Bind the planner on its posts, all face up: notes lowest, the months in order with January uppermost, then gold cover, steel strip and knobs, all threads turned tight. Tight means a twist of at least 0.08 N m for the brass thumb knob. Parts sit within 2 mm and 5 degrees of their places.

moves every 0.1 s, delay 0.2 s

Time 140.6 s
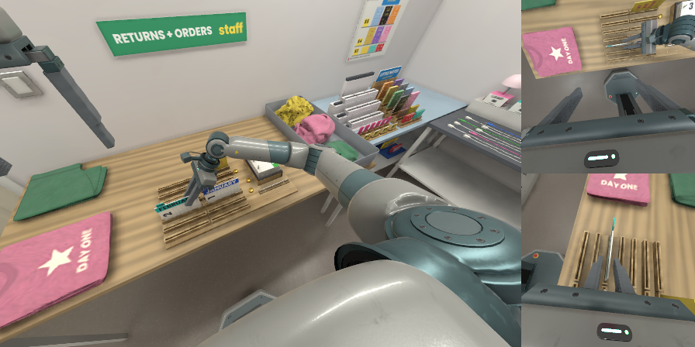C548 R429644340446579472454501589024e550604357 L418550303500600500588500547128e359504247

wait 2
R501492498
R501483498
R501465498
R501450498
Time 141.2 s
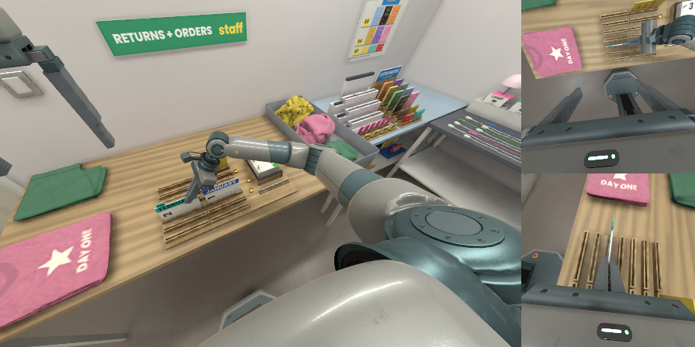C548 R429643340445579472454500589002e550604357 L418550303500600500588500547128e359504246

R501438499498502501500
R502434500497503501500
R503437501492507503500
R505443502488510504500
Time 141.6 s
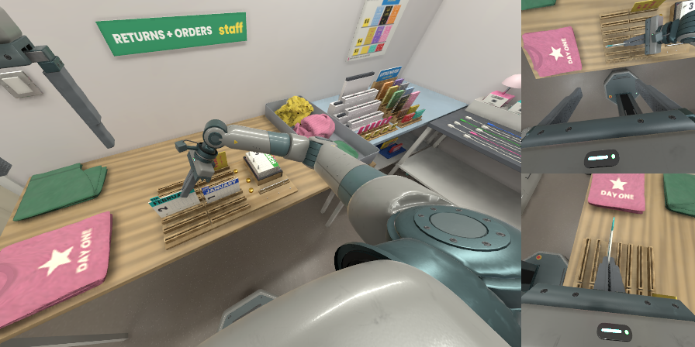C548 R429630340445579472455501589002e548598360 L418550303500600500588500547128e359504246

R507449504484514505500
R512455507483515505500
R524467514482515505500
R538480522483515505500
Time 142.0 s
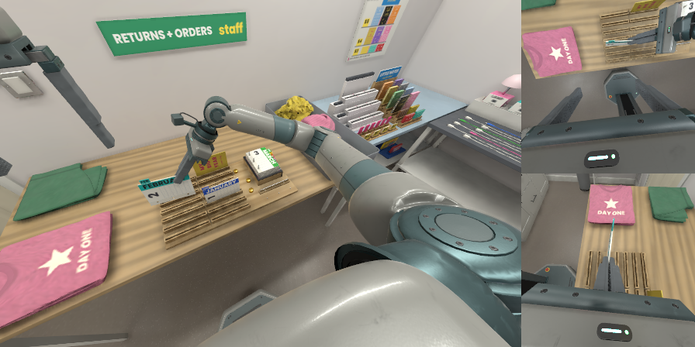C548 R430611341440574469464509593002e550591363 L418550303500600500588500547128e359504247

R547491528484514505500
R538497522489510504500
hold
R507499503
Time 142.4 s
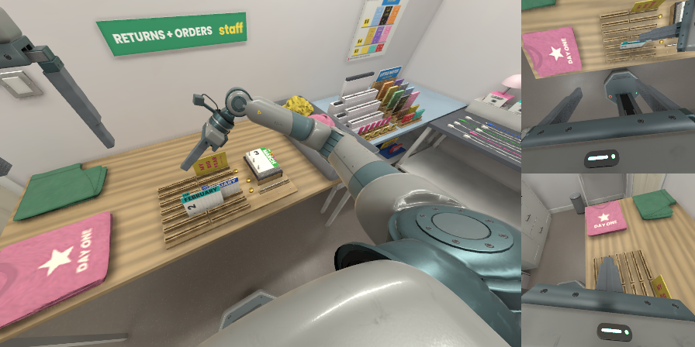C548 R440603347431564467479526594000e564592361 L418550303500600500588500547128e359504247

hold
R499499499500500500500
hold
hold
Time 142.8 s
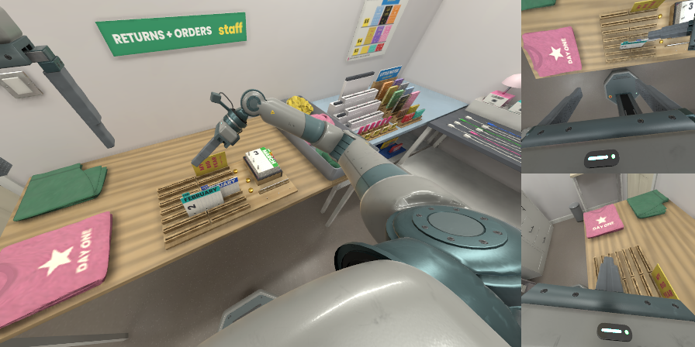C548 R445603351428561467483530594000e571594360 L418550303500600500588500547128e358504247

R497506497501497499510
R491515495503494497512
R482529491505490494500
R475540488508486492509
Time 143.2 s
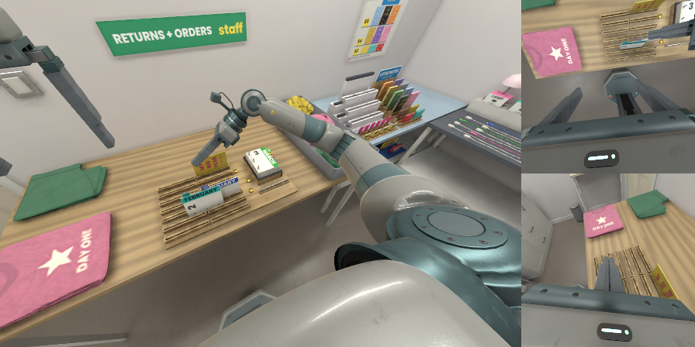C548 R445603351428561467482530594010e571594360 L418550303500600500588500547128e358504247

R471547485509484491500
R470550485509483490504
R475547486508484491500
R480541488507487492500
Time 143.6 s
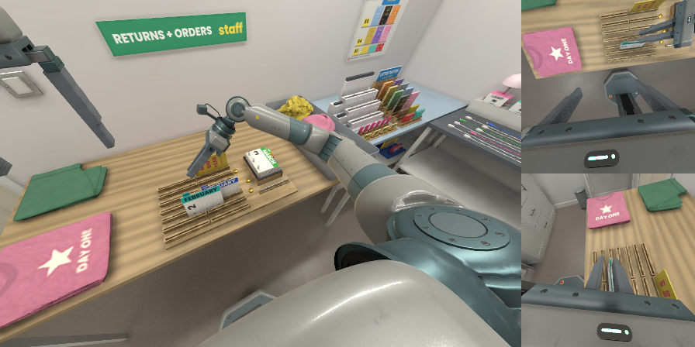C548 R438614348438568462472526592021e559595361 L418550303500600500588500547128e359504247

R488530492505492495500
R495520495
hold
hold
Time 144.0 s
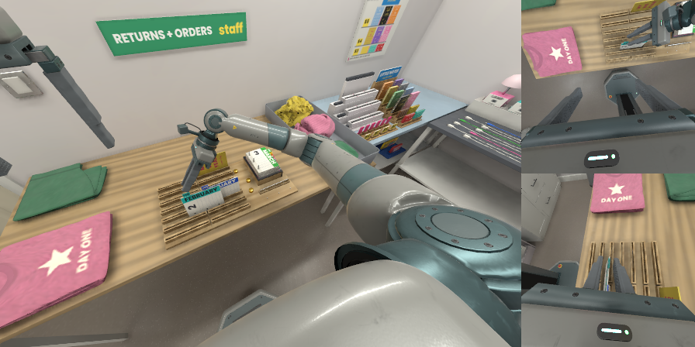C548 R431629344451577459459522589025e546597360 L418550303500600500588500547128e359504246

R501500499
hold
hold
hold
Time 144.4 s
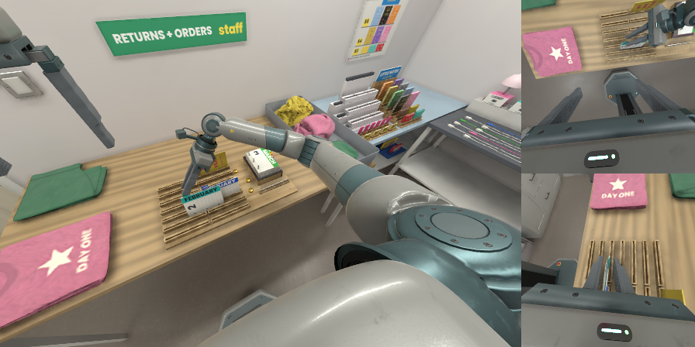C548 R430631343451577459459521589025e545598360 L418550303500600500588500547128e359504246

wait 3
R501503499499499500500
R501508499498499499500
R502517497497499499500
R502523496496499499500
R503528494
R503527493
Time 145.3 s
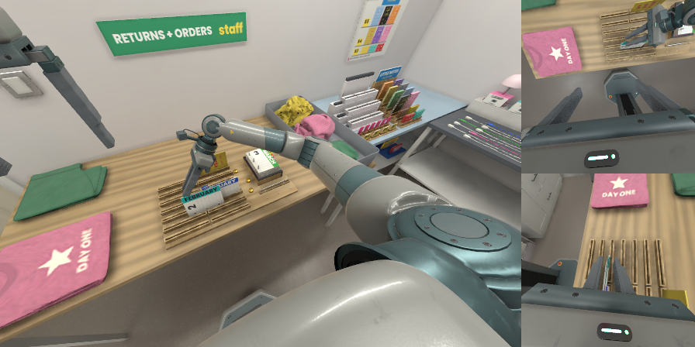C548 R431634343453577457458523588025e545600359 L418550303500600500588500547128e359504247

R503521494
R502513496
hold
R501502499
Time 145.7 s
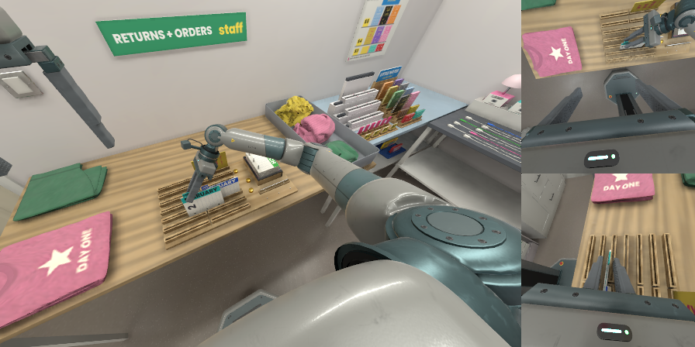C548 R431642341453576455458526587025e546604357 L418550303500600500588500547128e359504246

hold
R501499500500500500475
R501499499
hold
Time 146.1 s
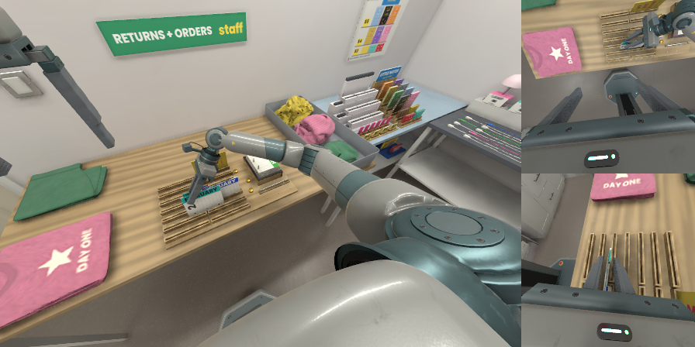C548 R431644341453576455458526587025e546604356 L418550303500600500588500547128e359504247

hold
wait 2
R501492499
R501483499
R501464499
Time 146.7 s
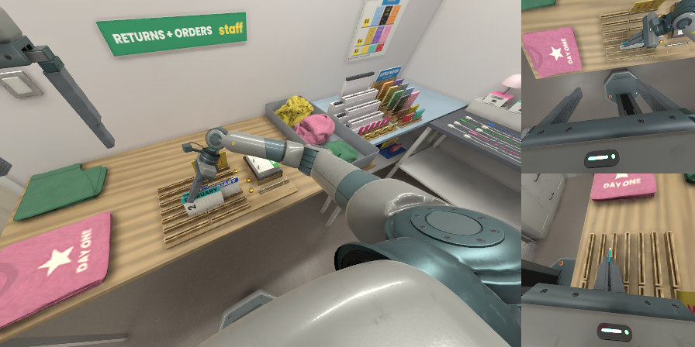C548 R432644341453576455458526587002e546604356 L418550303500600500588500547128e359504247

R502448498
R502436498499502500500
R503432499497504501500
R503435500492508502500
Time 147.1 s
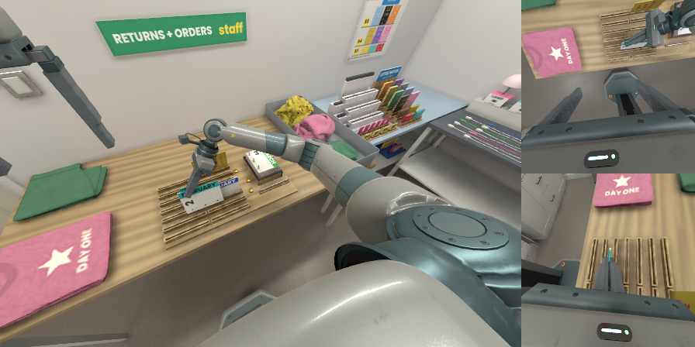C548 R432633341453576455458525587002e546601358 L418550303500600500588500547128e359504246

R504440503488512503500
R509448508485516504500
R515456515485517505500
R527470526485517505500
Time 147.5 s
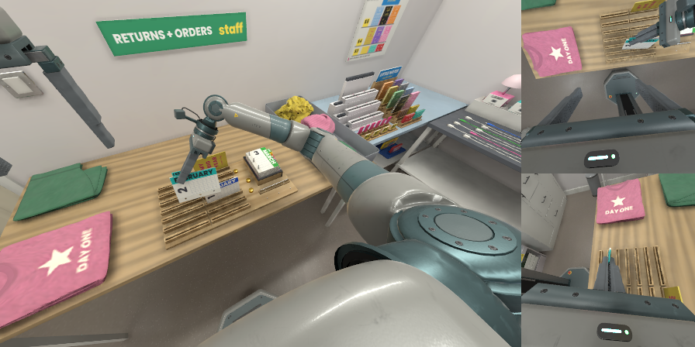C548 R432613342447571454466532588002e547592362 L418550303500600500588500547128e359504247

R538484536485516505500
R547494544486516505500
R551499549486516505500
R552501550487515504500
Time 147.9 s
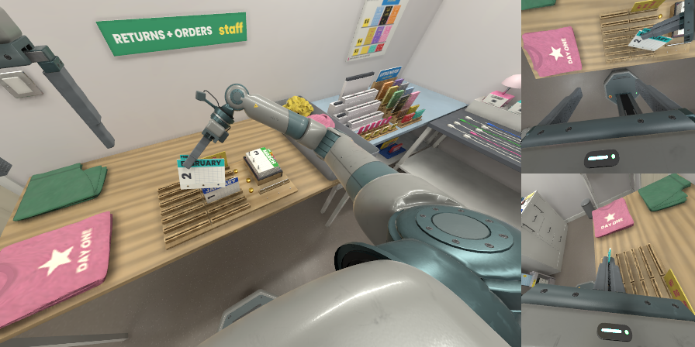C548 R443603352433559454482547586002e564594361 L418550303500600500588500547128e359504246

R552501550486515504500
R552501550487515504500
R552501551487515504500
R552501551487516504500
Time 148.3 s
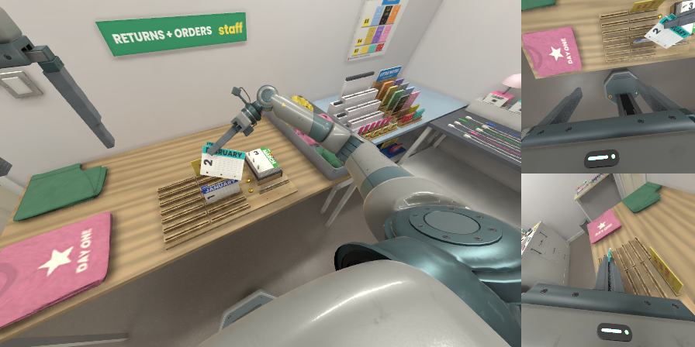C548 R457604367425550458493558581002e577595357 L418550303500600500588500547128e358504246

R551501550486516504500
R546504545486516504500
R539509539485517504500
R531514532485517504500
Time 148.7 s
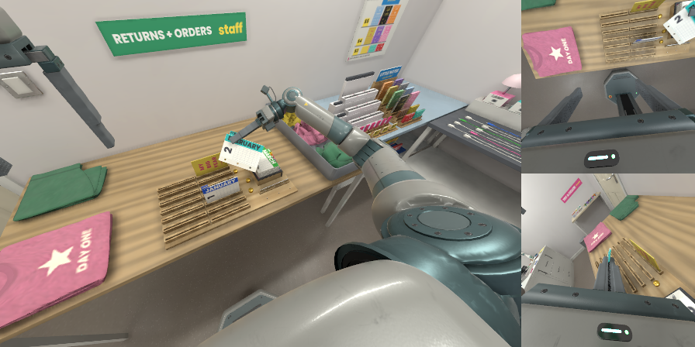C548 R474604383416541465504570572002e591596352 L418550303500600500588500547128e358504246

R525518526484518505500
R521520523484519505500
R519521522484519505500
R520522522484519505500
